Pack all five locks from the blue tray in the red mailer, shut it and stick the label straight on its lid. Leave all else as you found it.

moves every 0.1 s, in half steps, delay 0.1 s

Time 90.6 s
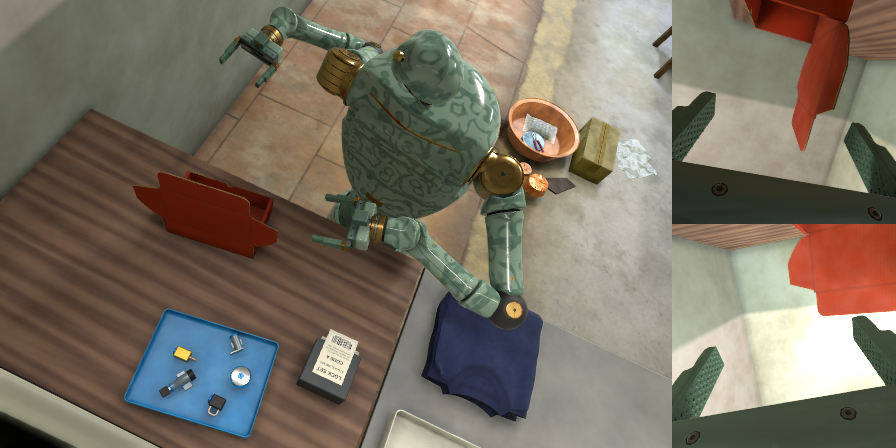C560 R473748501448518416585509449110e570760549 L532753396406525525475502403110e643749343

hold
E510498
E535494
E568489
E595484
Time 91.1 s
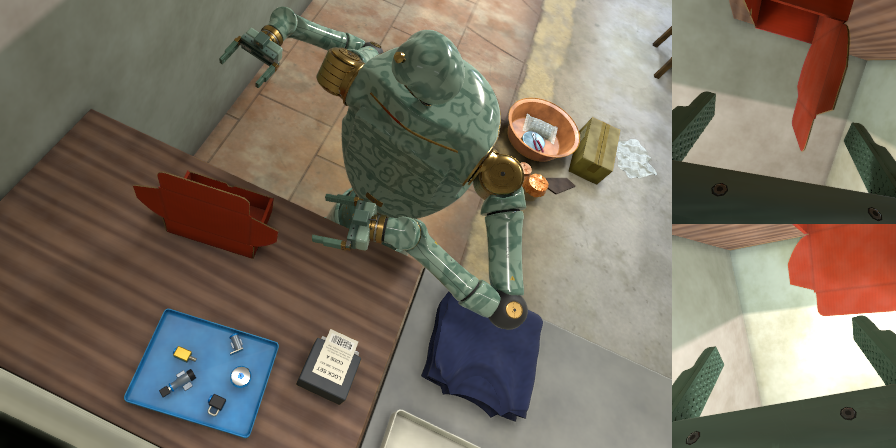C560 R473748501448518416585509449110e570760549 L532753396406525525475502403110e643749343

E606482
E596484
E568489
hold
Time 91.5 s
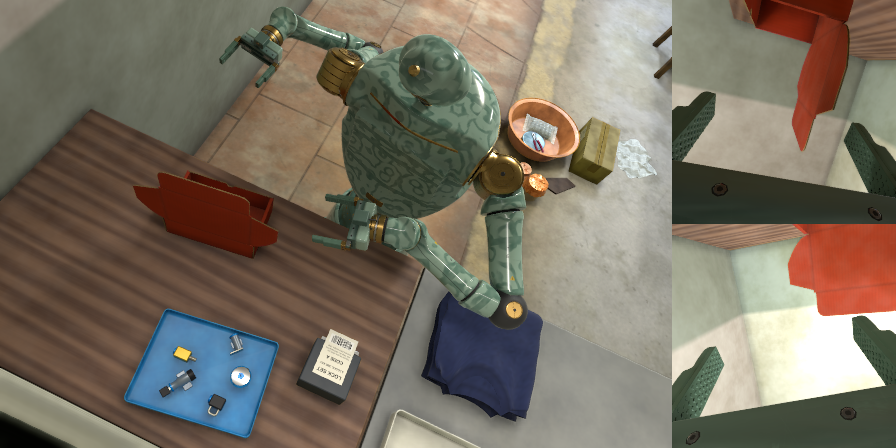C560 R473748501448518416585509449110e570760549 L532753396406525525475502403110e643749343

hold
hold
hold
hold
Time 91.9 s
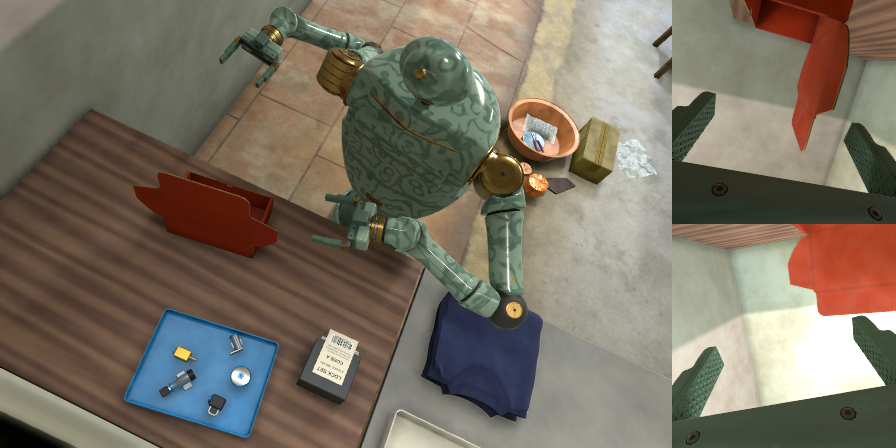C560 R473748501448518416585509449110e570760549 L532753396406525525475502403110e643749343

hold
L502500487507494496500
L504502475515490492500
L505504463520484490500
L505506455526480487500
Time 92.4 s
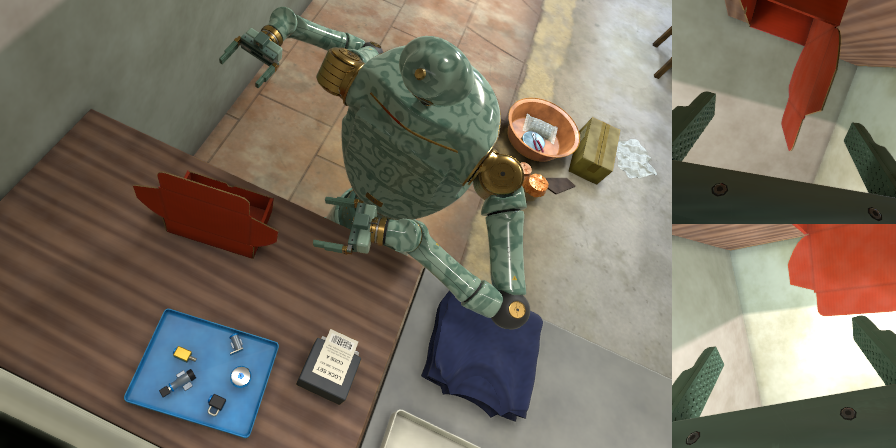C560 R473748501448518416585509449110e570760549 L532754393406527522480510403110e644748343

L505506452529480487500
L507506451528480486500
L507506451529478485500
L507504451529478485500
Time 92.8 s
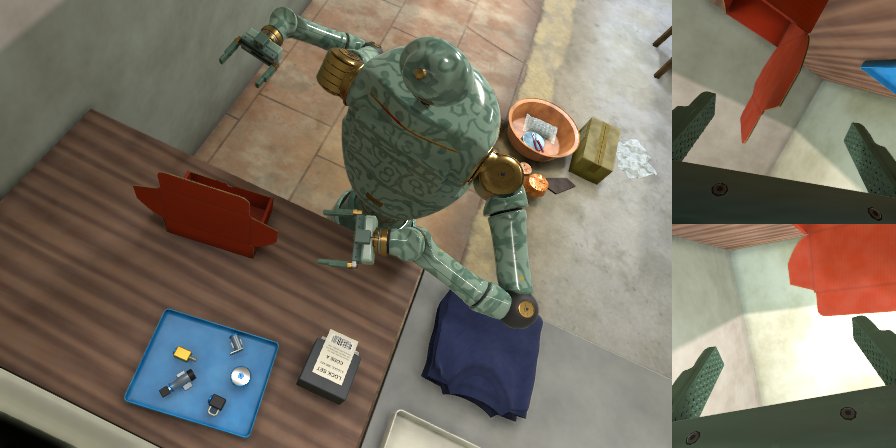C560 R473748501448518416585509449110e570760549 L533755382406532514496531405110e649747343

L508506452529478487500
L508506452528478489500
L508506452528476489500
L508506452529478487500
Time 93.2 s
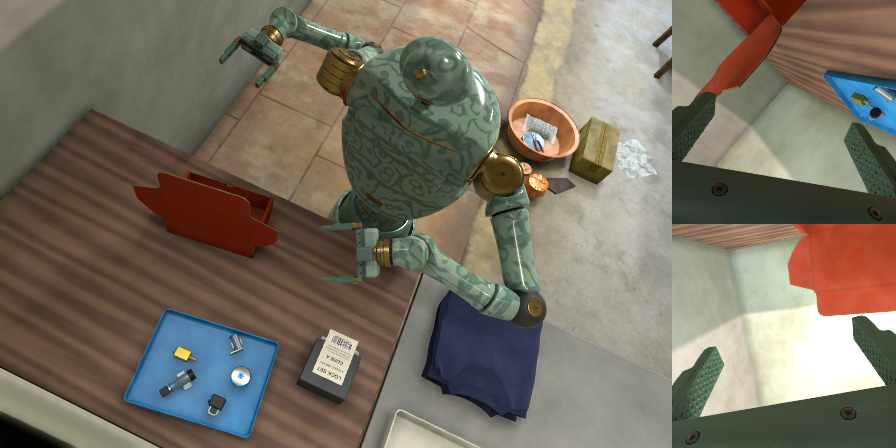C560 R473748501448518416585509449110e570760549 L535756372408539507515551415110e652744343

L508506452528478489500
L508504455529476490500
L508504455527476492500
L508506455527476492500
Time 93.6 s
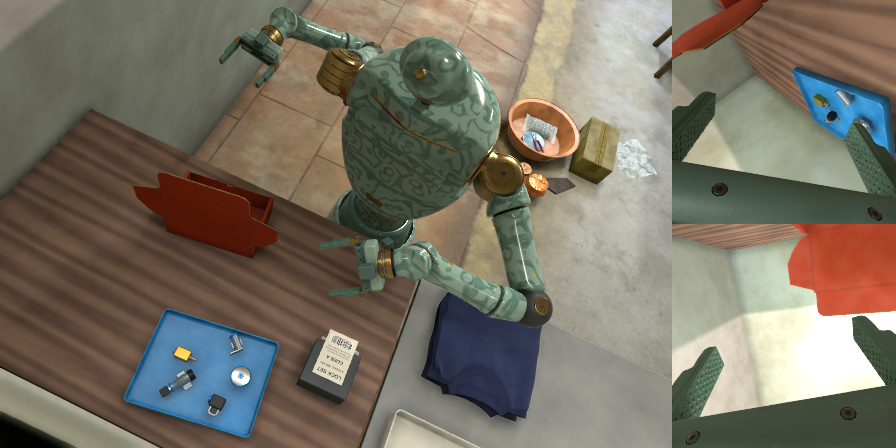C560 R473748501448518416585509449110e570760549 L537757362411545500533566432110e655742343

L510506454526474490500
L511506455527474492500
L509504457526474493500
L509504457526472493500
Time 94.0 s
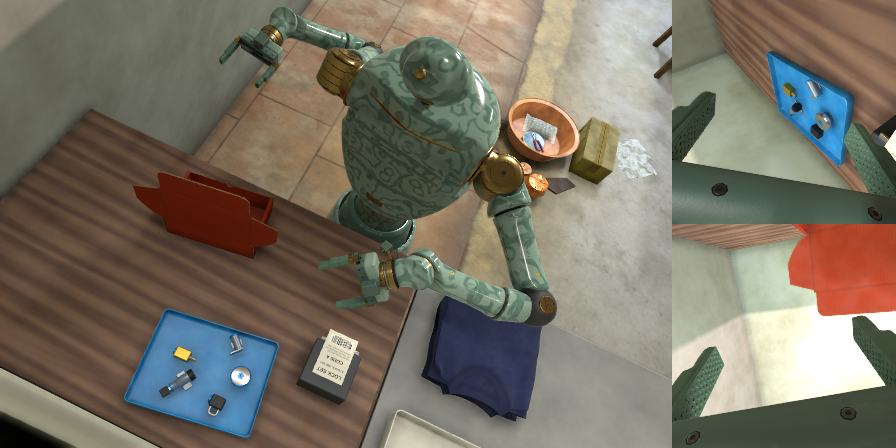C560 R473748501448518416585509449110e570760549 L539759352414551494548575454110e656741343

L509504457526472493500
L511504458526472496500
L511504458524472497500
L512504460524472497500
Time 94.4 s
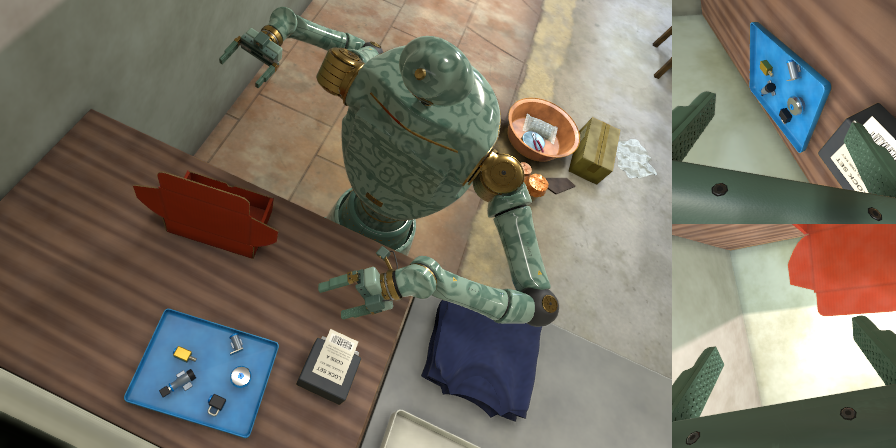C560 R473748501448518416585509449110e570760549 L541759343418556487557580480110e657739342

L512504460524470497500
L511504461524470497500
L511504461524470500500
L512504462523470501500
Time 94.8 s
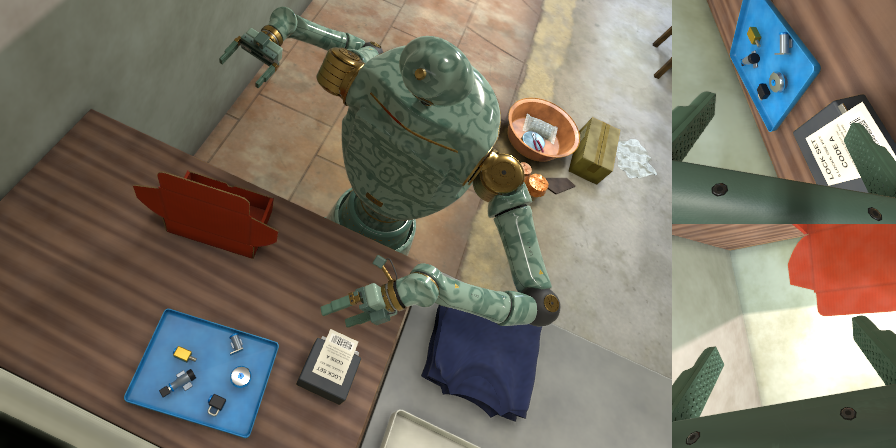C560 R473748501448518416585509449110e570760549 L543760335423560481560580508110e657739342

L513504461523470501500
L512502462523470501500
L512502462523468501500
L513502464523468501500
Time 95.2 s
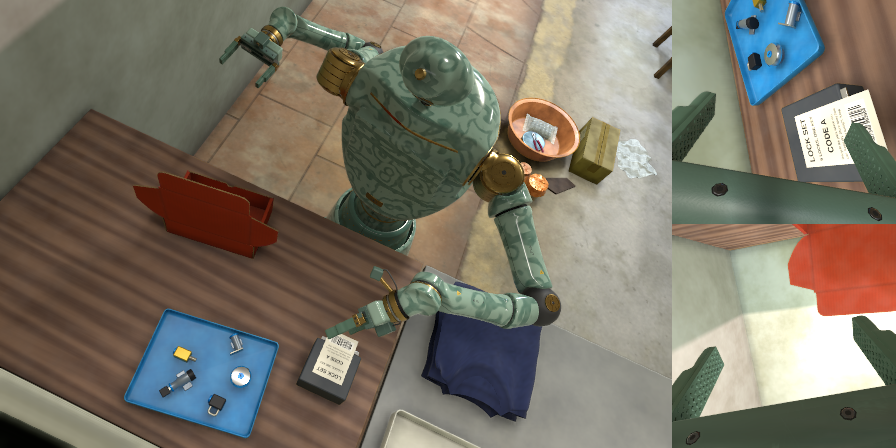C560 R473748501448518416585509449110e570760549 L546761326427563475554577535110e658738342

L513502464521470503500
L513502464521470503500
L513502464520468504500
L513502467520466504500
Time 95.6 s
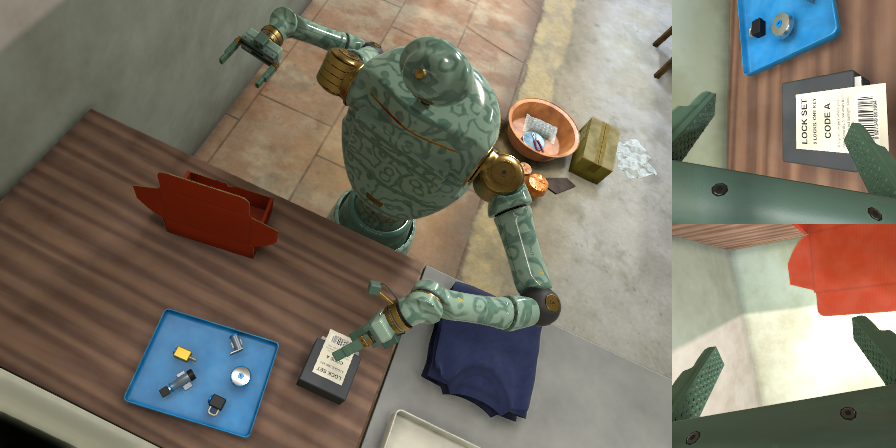C560 R473748501448518416585509449110e570760549 L548762318432566469542570558110e657738342

L513504467520468504500
L513502467519468507496
L514502468518468508500
L514502468517468507496
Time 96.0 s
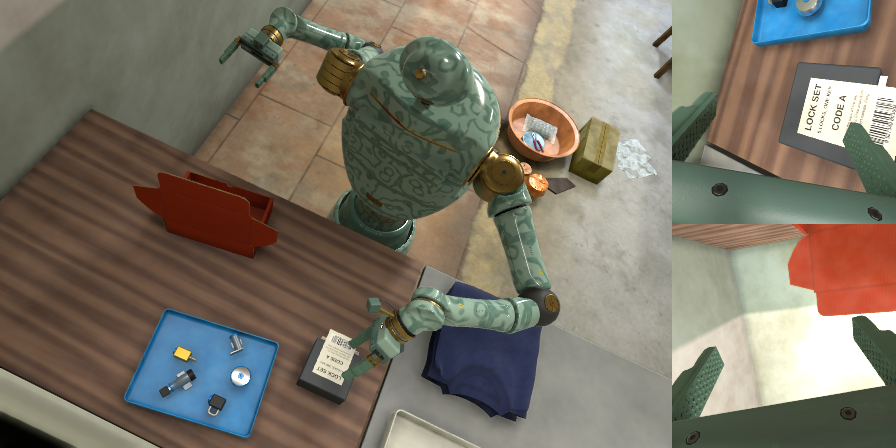C560 R473748501448518416585509449110e570760549 L551762311437569464522561576106e656738342

L514502468519468507500
L514502468518468508496
L514502468518466508500
L514502471516466509495
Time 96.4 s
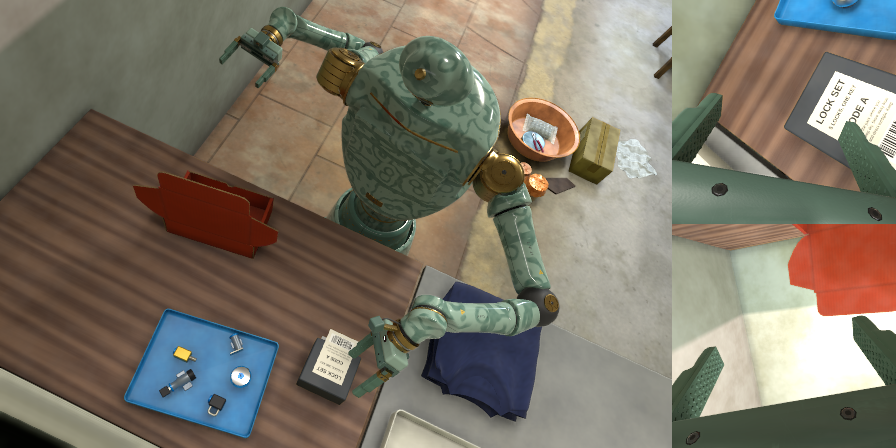C560 R473748501448518416585509449110e570760549 L554763305442570459503552586100e656738342

L514500471516468509500
L516502470516468509495
L516500470515468511500
L514502471515466511494
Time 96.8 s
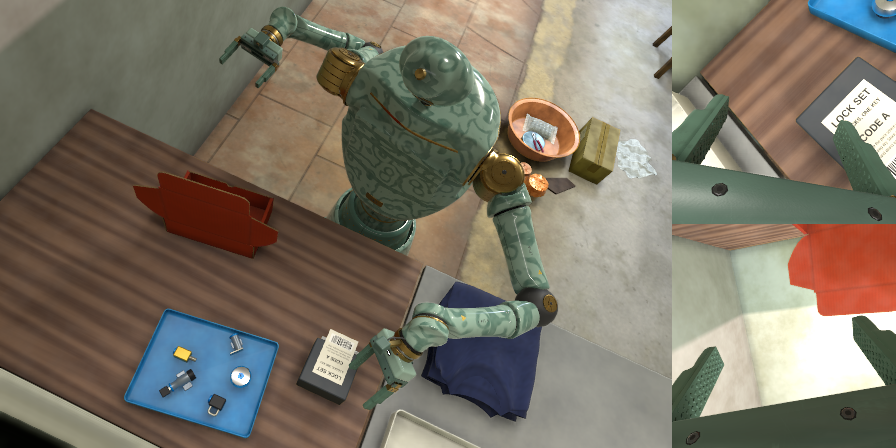C560 R473748501448518416585509449110e570760549 L557763298448572455475538589090e655738342

L516502473515466511500
L516500473515466511493
L516500473516466512500
L516502473514468512493
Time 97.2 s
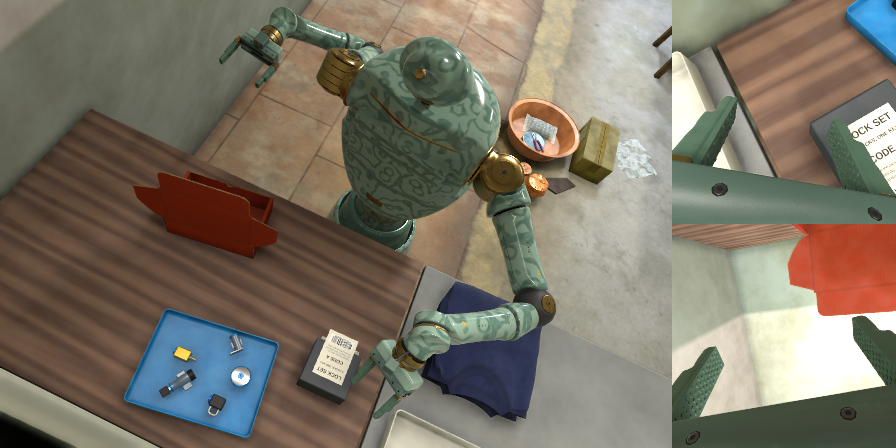C560 R473748501448518416585509449110e570760549 L561764292453573451451524583077e654738341

L516502473514468512500
L516502473514466512494
L514500474514466512500
L515500475515468511496
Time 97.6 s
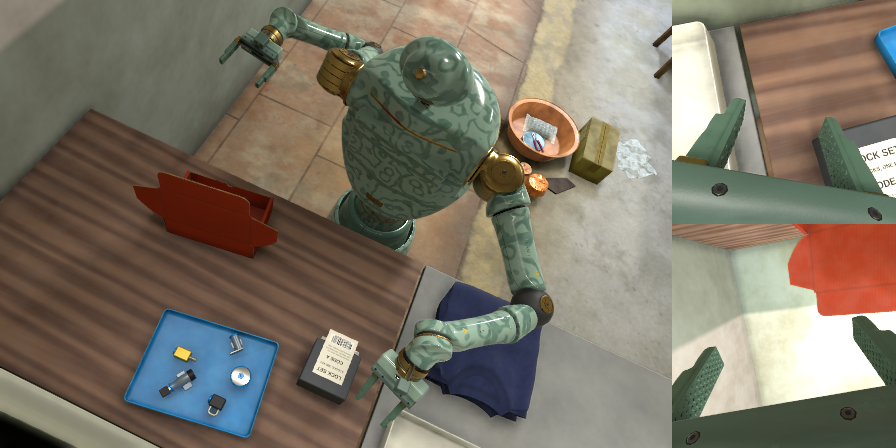C560 R473748501448518416585509449110e570760549 L564764286459575448430510571064e653738341

L514500479512474511500e495490497
L511500485508480506500
L506500492
hold
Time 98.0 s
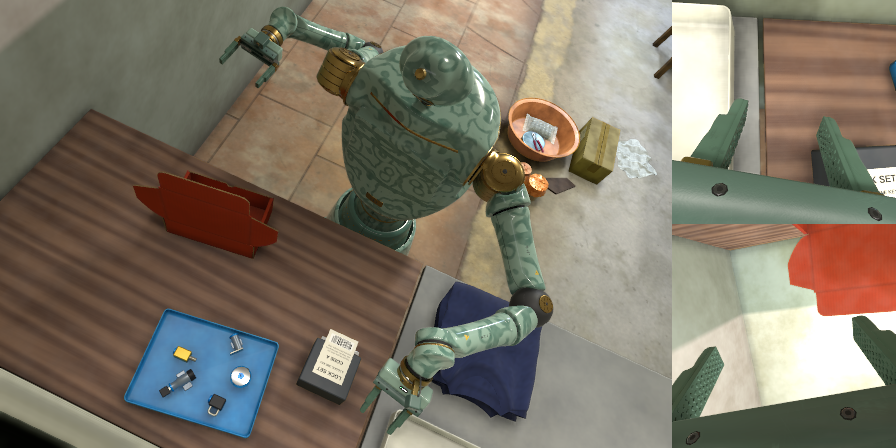C560 R473748501448518416585509449110e570760549 L566764282463577447418500558060e651737341

L500500500500500500500
hold
B500499499
B504493492
B509481479
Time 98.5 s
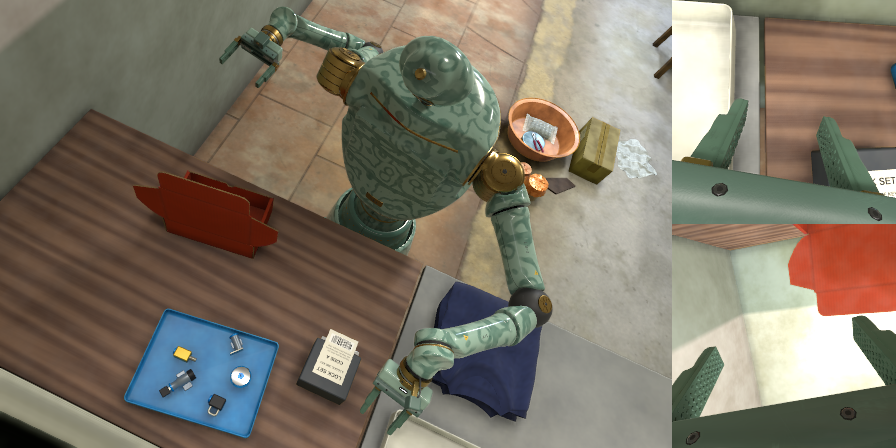C560 R473748501448518417585509449110e570760549 L566765282463577448418500558060e651737341

L494500503500500500500 B515467464
B520455452
B523449444
B524446441
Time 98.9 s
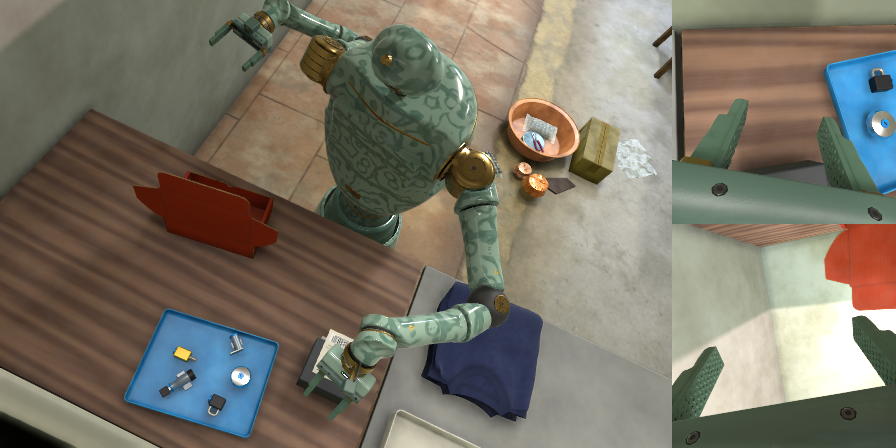C560 R461748519439518423579509439110e565760554 L528765291457577452425500567060e625737339

R502498501 B523448443
B520454450
B516463460
B511476474
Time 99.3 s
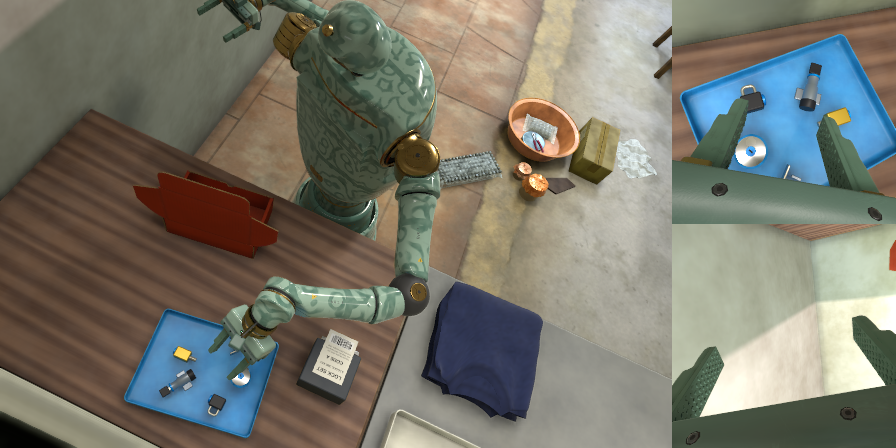C560 R448748547427518434568509427110e556760565 L478765311450577459437500578060e580737343

B505489488
hold
hold
hold
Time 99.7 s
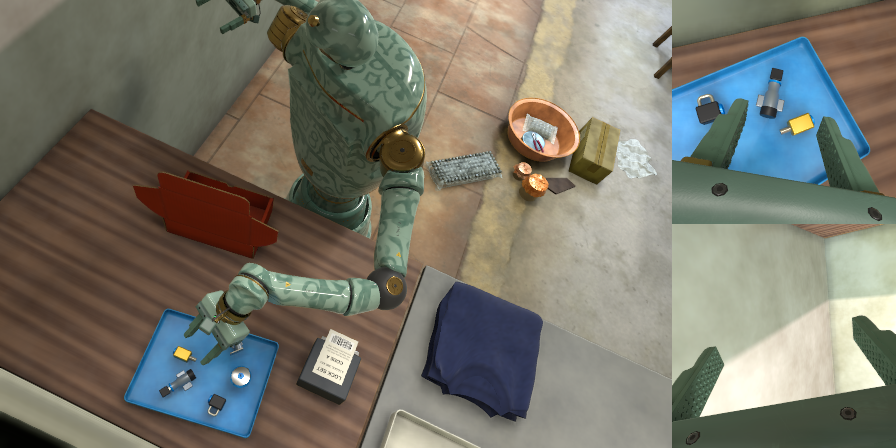C560 R446748553425518436566509425110e554760569 L469765316449577461439500580060e567737346

hold
hold
hold
hold
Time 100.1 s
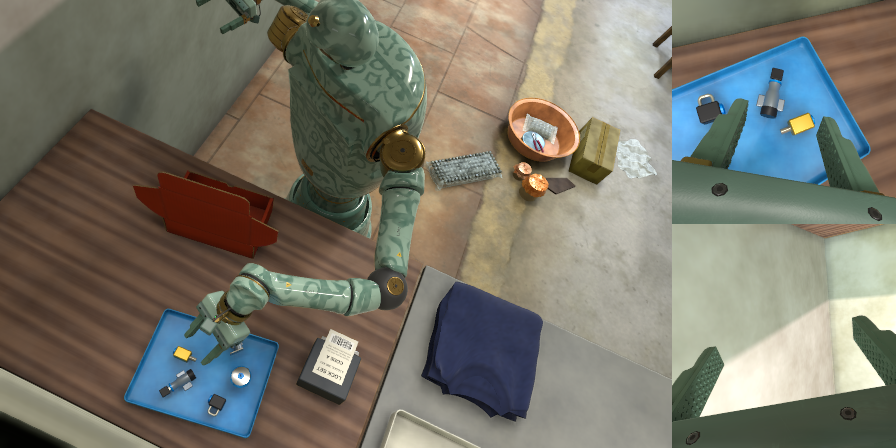C560 R446748553425518436566509425110e554760569 L469765316449577461439500580060e567737346

R498500499498500499500
R495498493493498500500
R489494482488494500500
R486490473479490500500e477510512
